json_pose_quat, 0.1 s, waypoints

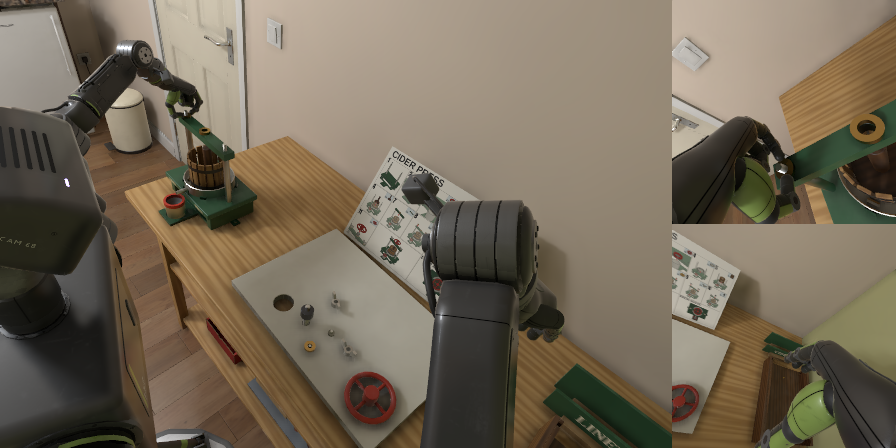R 487 -219 463, 0 0 -100, 100 0 0, 96, tips 15 -12 123, 21 106 124, 4 106 125, -13 107 122, -28 104 102. L 301 771 246, 0 0 -100, -92 -40 0, 10, tips 18 -29 107, 17 -64 109, 7 -45 62, -10 -43 56, -22 -42 51. Base. Camera 172 -366 856, 39 63 -67, 90 -42 12
{"right": {"position": [0.487, -0.219, 0.463], "rotation": [0.000, -0.707, -0.707, 0.001], "gripper": 0.096, "thumb": [0.015, -0.012, 0.123], "index": [0.021, 0.106, 0.124], "middle": [0.004, 0.106, 0.125], "ring": [-0.013, 0.107, 0.122], "little": [-0.028, 0.104, 0.102]}, "left": {"position": [0.301, 0.771, 0.246], "rotation": [0.000, 0.836, -0.549, 0.001], "gripper": 0.010, "thumb": [0.018, -0.029, 0.107], "index": [0.017, -0.064, 0.109], "middle": [0.007, -0.045, 0.062], "ring": [-0.010, -0.043, 0.056], "little": [-0.022, -0.042, 0.051]}, "base": [0.000, 0.000, 0.000]}

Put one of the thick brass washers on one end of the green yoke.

{"right": {"rotation": [0.001, -0.707, -0.707, 0.000]}, "left": {"rotation": [-0.001, 0.834, -0.552, 0.001], "gripper": 0.000, "thumb": [0.017, -0.031, 0.106], "index": [0.018, -0.061, 0.108]}}
